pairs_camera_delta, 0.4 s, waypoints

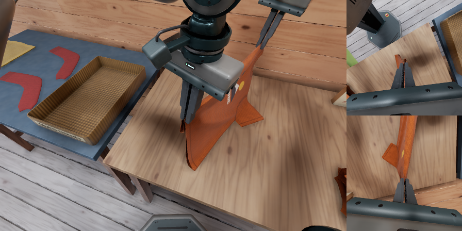R 323 -261 589, -5 59 81, -76 -55 35, 5. L 34 0 378, -5 59 81, -75 -55 36, 4. Base. Camera 1360, 0 -63 -78

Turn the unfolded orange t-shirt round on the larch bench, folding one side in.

R: position x=+27 y=+0 z=-44 rotation rx=+2.0 ry=+2.8 rz=+7.8 grip=-5 | L: position x=-16 y=-32 z=-18 rotation rx=+2.4 ry=+2.7 rz=+7.5 grip=+1 | base forward=+0 left=+0 turn_left=+0.0
